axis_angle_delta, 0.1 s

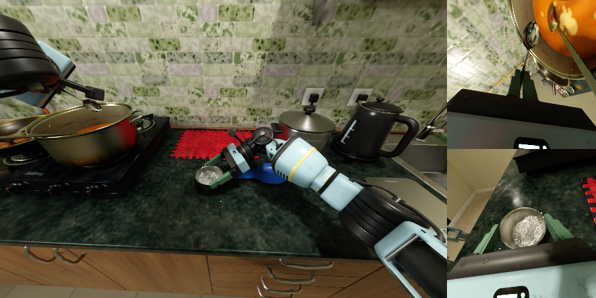R 574 62 55, -31 83 -46, 95 30 -9, 91. L 586 427 326, 70 62 -36, -68 41 -62, 7. Camera 219 4 415, 81 3 -58, 4 -100 0

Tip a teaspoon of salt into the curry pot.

right position: -0.2 -0.1 1.4; rotation: -0.23 0.92 -0.32 8.1; gripper: 8.5
left position: -0.6 -0.8 -0.1; rotation: -0.64 0.19 0.74 6.8; gripper: 0.4
